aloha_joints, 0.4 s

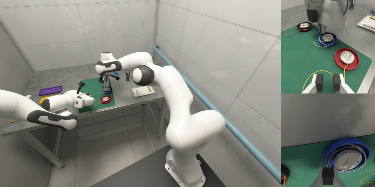R joints -2 64 27 57 -14 63 -57, 815 -161 38, -5 19 -98, -96 26 10, 0. L joints -6 51 27 109 -51 -32 -176, 674 0 98, 50 -74 -45, -83 -56 0, 16. Camera -89 -37 719, 66 -33 -67, -45 -89 0
[-0.099, 0.895, 0.479, 1.895, -0.890, -0.557, -3.072, 0.20, -0.043, 1.122, 0.470, 0.994, -0.247, 1.101, -1.003, 0.00]

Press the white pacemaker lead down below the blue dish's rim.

[-0.099, 0.895, 0.479, 1.896, -0.891, -0.557, -3.072, 0.20, -0.021, 1.145, 0.470, 0.939, -0.268, 1.144, -1.075, 0.18]
